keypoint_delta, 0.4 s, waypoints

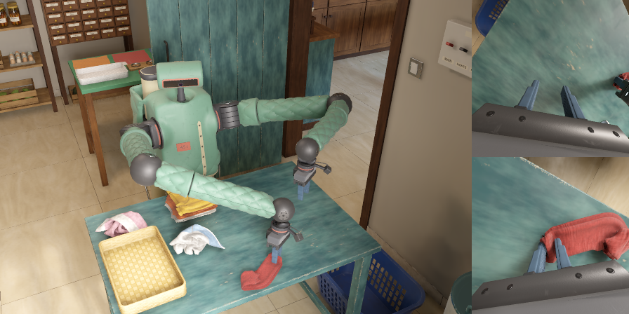R 141 1267 1283, -8 99 -15, -48 -17 -86, 19. L 261 1137 1509, 0 100 0, -52 0 -85, 44. Base. Camera 1282, 0 54 84, 100 1 0

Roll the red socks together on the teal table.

R498503494494498492503502508 L500500500 B500500500
